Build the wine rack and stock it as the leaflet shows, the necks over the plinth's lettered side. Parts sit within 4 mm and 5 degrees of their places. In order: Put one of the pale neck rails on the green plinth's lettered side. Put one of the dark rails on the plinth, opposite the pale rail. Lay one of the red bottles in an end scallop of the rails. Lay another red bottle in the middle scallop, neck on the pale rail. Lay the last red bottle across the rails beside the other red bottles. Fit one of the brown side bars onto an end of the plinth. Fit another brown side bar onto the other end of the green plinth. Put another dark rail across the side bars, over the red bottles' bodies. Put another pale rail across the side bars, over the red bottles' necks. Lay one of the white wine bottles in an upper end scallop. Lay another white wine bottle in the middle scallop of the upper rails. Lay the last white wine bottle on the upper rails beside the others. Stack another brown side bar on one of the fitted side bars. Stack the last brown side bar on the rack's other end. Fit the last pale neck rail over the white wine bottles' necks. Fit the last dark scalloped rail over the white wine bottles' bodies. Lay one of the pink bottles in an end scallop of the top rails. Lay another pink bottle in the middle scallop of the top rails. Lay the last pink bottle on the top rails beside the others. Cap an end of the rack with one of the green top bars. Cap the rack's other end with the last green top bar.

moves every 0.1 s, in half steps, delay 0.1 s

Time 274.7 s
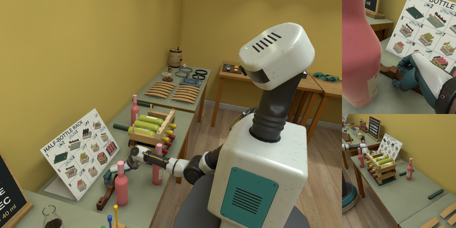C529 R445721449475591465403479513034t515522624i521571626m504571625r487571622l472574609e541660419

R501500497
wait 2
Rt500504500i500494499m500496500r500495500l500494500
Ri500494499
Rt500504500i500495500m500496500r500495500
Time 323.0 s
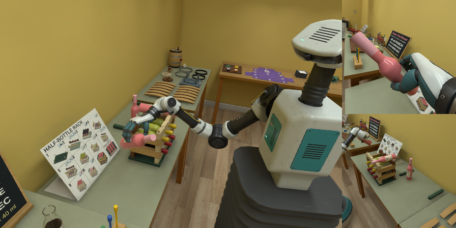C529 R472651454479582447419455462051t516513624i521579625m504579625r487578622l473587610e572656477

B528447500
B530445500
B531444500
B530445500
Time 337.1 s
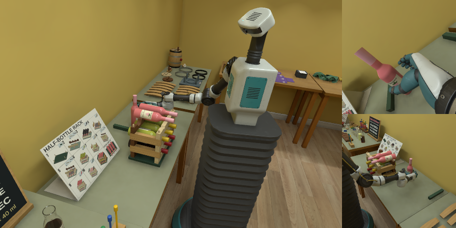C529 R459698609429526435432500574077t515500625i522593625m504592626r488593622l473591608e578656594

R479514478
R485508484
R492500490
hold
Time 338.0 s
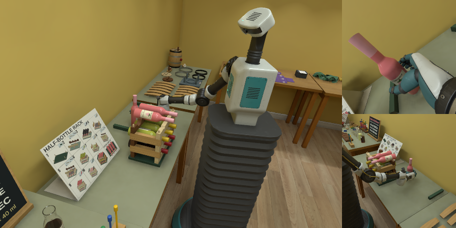C529 R453703604429526434432500574077t515500625i521593625m504592626r488593622l473591609e570655589

Rt500504500i500494500r500496500l499497500
Rt500504500i500495500m500495500r500496500l499501499
Rt500504500i500495500m500495500r500496500l499503498
Rt500504500i500495500m500495500r500496500l499503498
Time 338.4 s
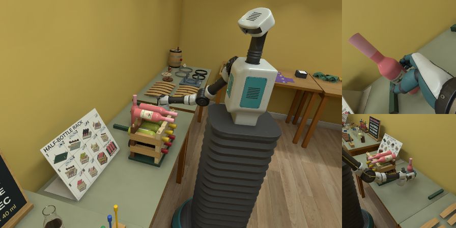C529 R453703604429526434432500573065t515506625i521585625m504586626r488588622l473582611e570655589

Rt500504500i500495500m500495500r499495500l499508498
Rt500504500i500495500m500495500r499495500
Rt500504500i500499500m500494500r500495500
Rt500504500i500501500m500500499r500495500
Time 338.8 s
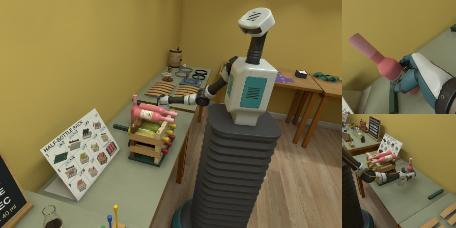C529 R453703604429526434432500574055t515510625i521580625m504580626r487582622l472589609e570655589

Rt500506500i500497500m500498499r500493500
Rt501519498i500490499m500495499
Rt502531494i500483497m500490498r500496499l500499500
Rt502535492i500483497m500490498r501495499
Rt502536491i499482497m500489498l500499500
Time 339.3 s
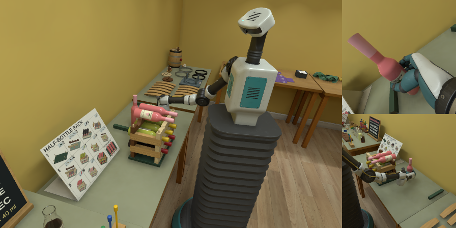C529 R453703604429526434432500573051t516512625i521577625m504579625r487578622l472589609e570655589

Rl500498501
hold
R501492497i500481496m501488497
R501486497l501501500
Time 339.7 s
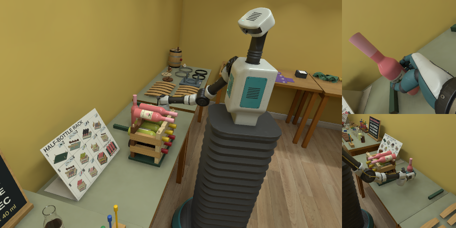C529 R453703604429526434432500573050t516513625i521578625m504579626r488579622l472588610e570655589

R501476497
R501464497
R501456497
R503450497
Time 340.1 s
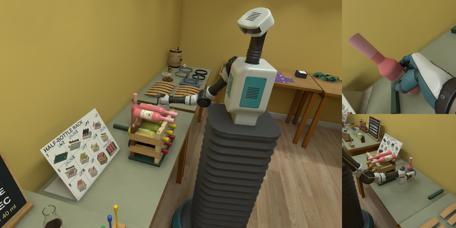C529 R453699604429526434432501573050t514513624i521577625m504579626r487579622l473587610e572656589

R503452497
R503462497
R501478497
hold
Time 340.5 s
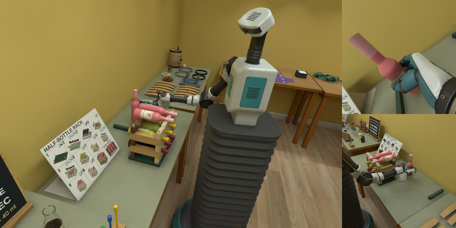C529 R453692604429526434432500573050t514513624i521577625m504579626r487579622l473587610e576658589

R501490497
Rt505535491
hold
hold
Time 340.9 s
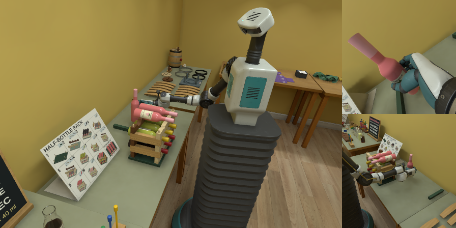C529 R453692604429526434432501573050t515513624i521578625m504579626r487579622l473587610e576658589

hold
R493470492513492501500
R480448488526482501500
R475434484532478500500
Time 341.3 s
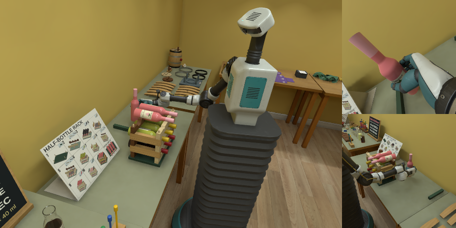C529 R452689603432530433429496571050t515513624i521578625m504579626r487579622l473587610e576658589

R476440483533478498500
R476434481533480498500
R478432483533480498500
R479432480533482498500
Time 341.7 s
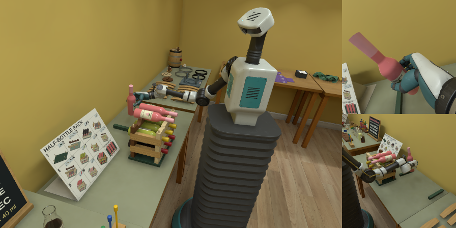C529 R446677600443547433419481556050t516513624i521578625m504579626r488579622l473587610e570655590

R479432480533482498500
R478430476533482498500
R480430476533482496500
R480428476533484496500
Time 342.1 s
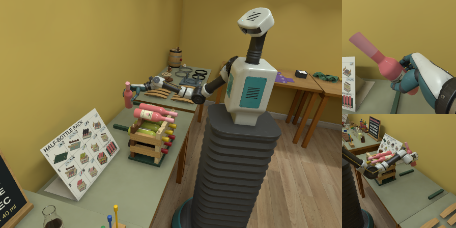C529 R442665596453564439412471538050t516513624i521578625m504579626r488578622l473587610e563651589

R482428477533484496500
R484428474533484496500
R486432475531486497500
R494456483521492498500
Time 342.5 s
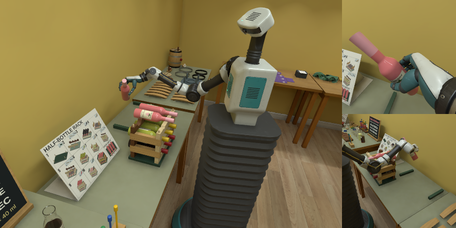C529 R438652592461579452408467520050t517513625i521578625m504578626r488578622l473587610e553646585

R500480494
hold
hold
R504494499500500500500t501535491r500495499
